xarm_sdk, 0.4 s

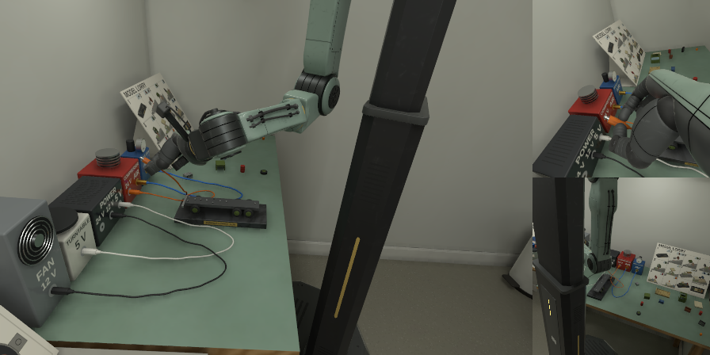R 361 271 942, 68 29 -67, 40 -91 1, 0, tips 24 42 128, 25 66 131, 8 54 76, -14 51 67. Base. Camera -124 744 1263, 34 -82 -46, -90 -42 9
arm.set_servo_cartesian([361.0, 270.8, 941.7, 178.9, -47.7, 24.7])
arm.set_gripper_position(0)
arm.move_thumb(23.6, 41.7, 128.4)
arm.move_index(24.6, 66.3, 131.0)
arm.move_middle(8.1, 54.2, 75.5)
arm.move_ring(-13.5, 51.4, 67.4)
base.move(0.0, 0.0, 0.0)

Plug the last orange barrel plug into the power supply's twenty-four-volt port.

arm.set_servo_cartesian([360.4, 295.9, 907.4, 179.6, -45.2, 24.3])
arm.move_thumb(25.0, 51.6, 123.4)
arm.move_index(26.2, 56.5, 126.0)
arm.move_middle(8.1, 53.9, 76.3)
arm.move_ring(-13.5, 51.1, 67.1)
